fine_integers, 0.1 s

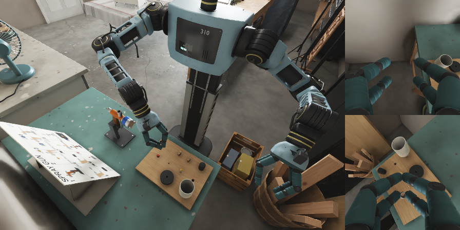R 471 79 1015, 8 62 -78, 78 -53 -33, 0, tips 19 -7 130, 19 6 130, -19 11 131, -19 -11 131. L 442 440 1091, 70 -6 -71, -9 -100 0, 39, tips 19 28 131, 19 -27 131, -19 -27 131, -19 27 131. Base. Camera 732 281 1559, -56 -34 -75, -56 83 4
47140,7934,101479,-22984,-10738,-4771,0,1857,-725,13020,1857,623,13031,-1857,1143,13149,-1857,-1102,13140,44228,44020,109105,28707,-1253,11876,3893,1855,2766,13096,1857,-2747,13101,-1857,-2731,13100,-1857,2712,13077,0,0,0

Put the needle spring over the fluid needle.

48463,4317,108117,-23778,-6010,-3302,0,1857,-524,12943,1857,301,12888,-1857,349,12861,-1857,-442,12907,44223,44053,109092,28715,-1249,11873,3873,1851,2763,13099,1857,-2796,13123,-1857,-2706,13100,-1857,2735,13081,-8,-4,-1
